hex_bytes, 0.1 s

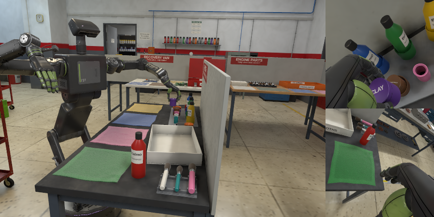R -499 177 966, 0 100 0, 78 0 -62, 96, tips 15 -12 123, 21 106 124, 4 106 125, -13 107 122, -28 104 102. L 96 359 1626, 0 100 -1, -100 0 0, 43, tips 16 -14 124, 21 -71 125, 4 -72 125, -12 -65 122, -28 -90 109. Base. Camera 481, 1 25 97, 100 -4 0

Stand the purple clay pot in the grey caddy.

8017FC7FE80080080000080080080080080080080080080080080080080080080073A7C180E8047F47C2B54800800800800800800800800800800800800800800800800800800
